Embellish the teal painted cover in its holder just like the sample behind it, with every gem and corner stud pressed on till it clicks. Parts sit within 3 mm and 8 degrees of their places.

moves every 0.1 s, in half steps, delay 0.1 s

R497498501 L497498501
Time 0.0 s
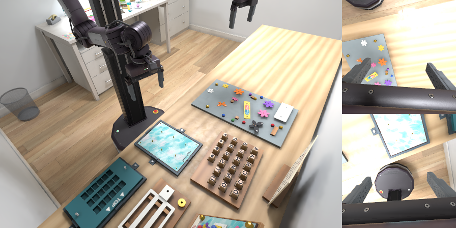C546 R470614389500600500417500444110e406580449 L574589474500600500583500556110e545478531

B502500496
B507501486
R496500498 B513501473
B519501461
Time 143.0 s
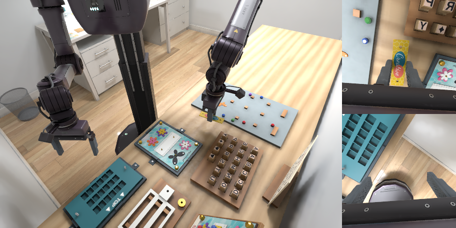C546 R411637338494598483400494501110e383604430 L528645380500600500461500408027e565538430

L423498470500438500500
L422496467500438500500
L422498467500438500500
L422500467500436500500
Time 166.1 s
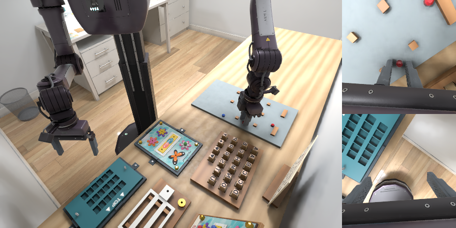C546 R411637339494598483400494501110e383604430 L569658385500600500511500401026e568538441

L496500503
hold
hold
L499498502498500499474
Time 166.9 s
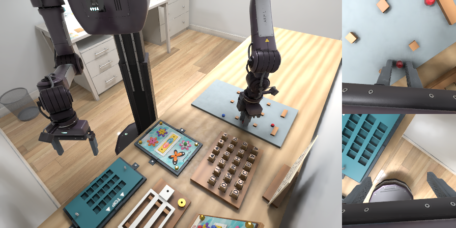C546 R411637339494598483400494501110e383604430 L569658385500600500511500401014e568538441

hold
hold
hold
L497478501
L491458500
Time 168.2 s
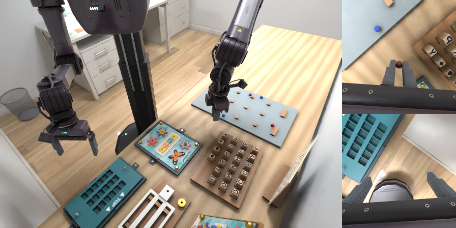C546 R411637338494598483400494501110e383604430 L529645381500600500511500401013e566538433

L378498492
L378498489
L379500490502502501500
L384502490e442526410
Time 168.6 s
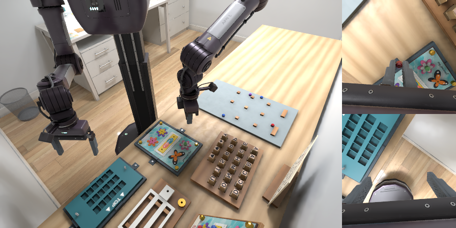C546 R411637339494598483400494501110e383604430 L503646378500600500511500401013e558544415

L395504489e438524419
L410510492e441524434
L432522497e452524453
L455530500
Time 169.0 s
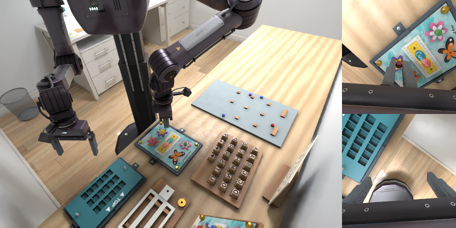C546 R411637338494598483400494501110e383604430 L483649376500600500510500401013e546549400

L479530501
L495526502
L499514502
hold
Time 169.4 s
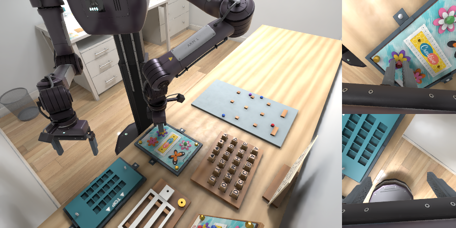C546 R411637339494598483400494501110e383604430 L480654376500600500510500401013e543553398

L499498502
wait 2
L499502502
L500504500
L499504502
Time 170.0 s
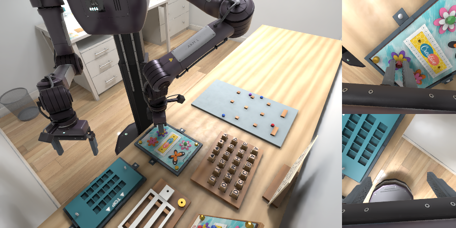C546 R411637339494598483400494501110e383604430 L480655376500600500510500401013e543553398

L499504502
L499506502
L499506502
hold
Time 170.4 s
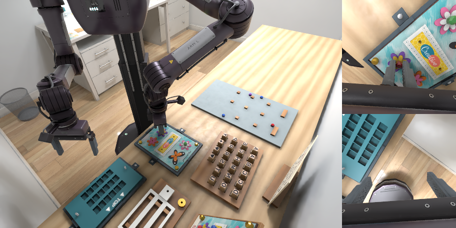C546 R411637339494598483400494501110e383604430 L480656376500600500510500401013e542554398

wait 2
L499502502
L499506502
L499510502
L499512502
L499514502
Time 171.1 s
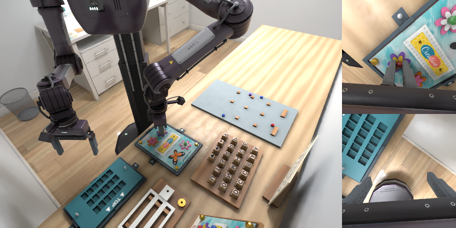C546 R411637339494598483400494501110e383604430 L480657376500600500510500401013e542554398

L499512502
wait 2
L499506502
L499500502500500500510
L499498502500500500509
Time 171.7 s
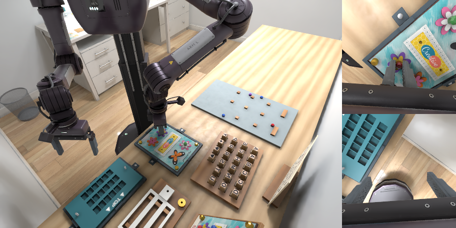C546 R411637339494598483400494501110e383604430 L480657376500600500510500401013e542554398

hold
hold
hold
hold
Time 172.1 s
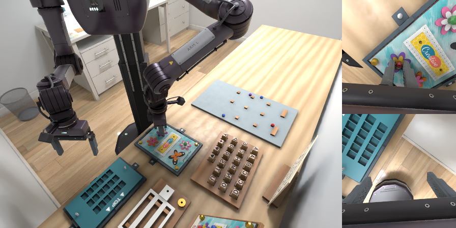C546 R411637339494598483400494501110e383604430 L480657376500600500510500401022e542554398

L499496502
L501476503
L509456505
L540452514
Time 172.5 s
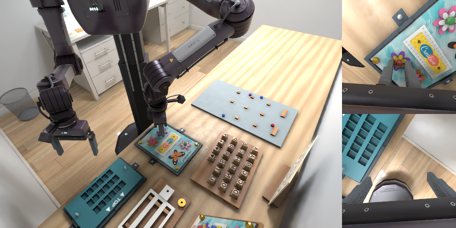C546 R411637338494598483400494501110e383604430 L481652376500600500510500401022e544552399

L575456525500500500504
L602470534e572460579
L618486537e568462595
L623496540e560468607
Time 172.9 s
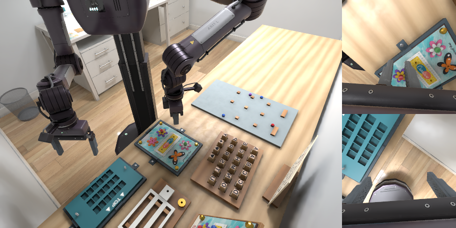C546 R411637339494598483400494501110e383604430 L503645382500600500510500401022e559543417

L623498540e549468610
L621498539
L616500537
L608502535
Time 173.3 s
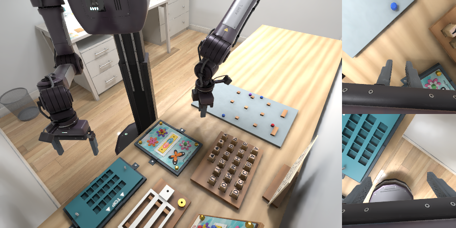C546 R411637339494598483400494501110e383604430 L530645390500600500510500401026e568537441

L596504531
L578512524
L558520518
L530524511
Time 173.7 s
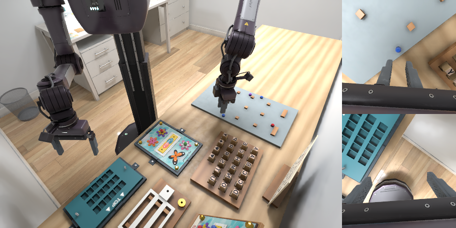C546 R411637339494598483400494501110e383604430 L548648396499600500510500401026e569533451

L509524505
L498516504
L496504503
hold
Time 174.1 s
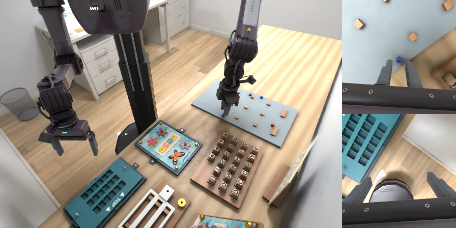C546 R411637338494598483400494501110e383604430 L550652396500600500510501401026e569534450

hold
L497506501
L497514501
L497516501
